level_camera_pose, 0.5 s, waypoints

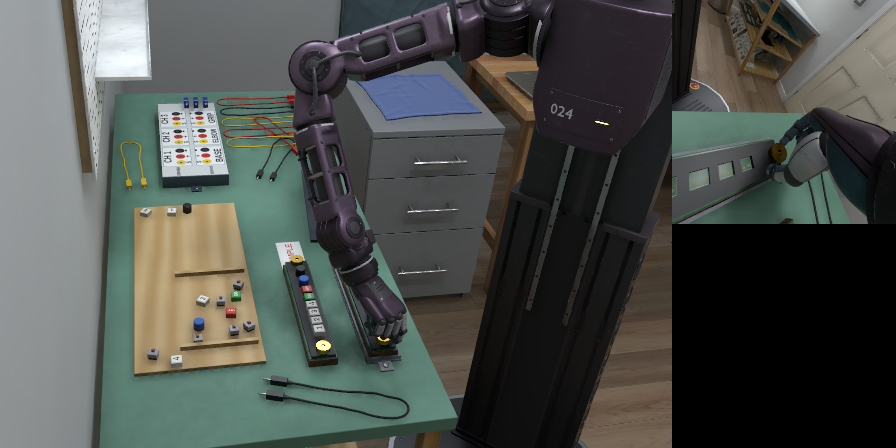R 142 850 975, 0 100 -1, 81 0 -59, 18, tips 13 18 104, 13 60 105, 6 37 56, -8 34 50, -18 35 44. Base. Camera 896, 4 54 84, 100 -7 0
R536713494500600499581500441018t500500500i500500500m500500500r500500500l500500500 B500500500

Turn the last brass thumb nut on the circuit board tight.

R536713494500600500587500550019i499502500m500500507r500500504l500499503
